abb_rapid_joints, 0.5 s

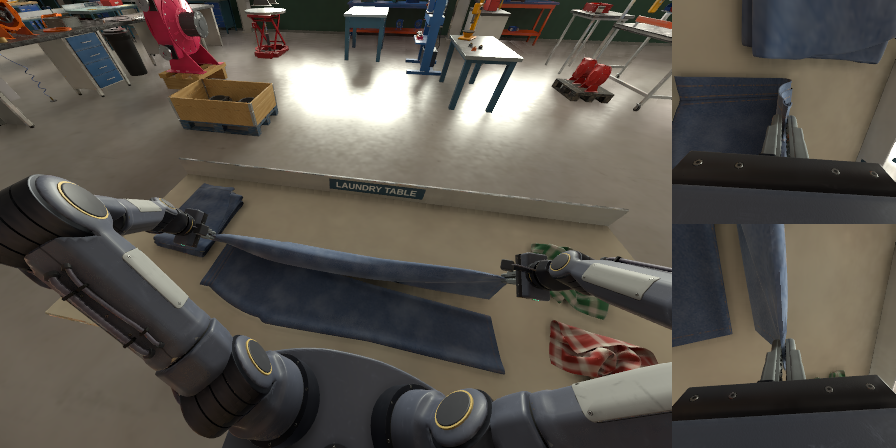R joints 37 17 8 110 -14 22 -113, 451 -414 984, 42 0 -91, 91 0 42, 4. L joints 47 25 -1 93 12 31 29, 437 544 967, 43 0 -90, 90 -1 43, 6. Torso joints 571. Base. Head 11 49. Camera 44 16 1583, 65 13 -75, 20 -98 0
T_ROB_R: MoveAbsJ [37.4,17.5,7.8,110.3,-14.2,21.6,-113.2], vmax, fine, tool0;
T_ROB_R: g_MoveTo 4.1;
T_ROB_L: MoveAbsJ [46.7,24.8,-0.7,93.2,12.3,31.3,29.1], vmax, fine, tool0;
T_ROB_L: g_MoveTo 5.7;
Set_torso [571.4];
Set_base [0.0,0.0,0.0];
Set_head [11.4,48.8];

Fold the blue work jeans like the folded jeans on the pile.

T_ROB_R: MoveAbsJ [37.4,17.3,7.6,110.4,-14.4,21.4,-113.1], vmax, fine, tool0;
T_ROB_R: g_MoveTo 1.4;
T_ROB_L: MoveAbsJ [46.8,24.7,-0.8,93.2,12.3,31.0,29.0], vmax, fine, tool0;
T_ROB_L: g_MoveTo 4.3;
Set_base [-3.9,-0.1,0.0];
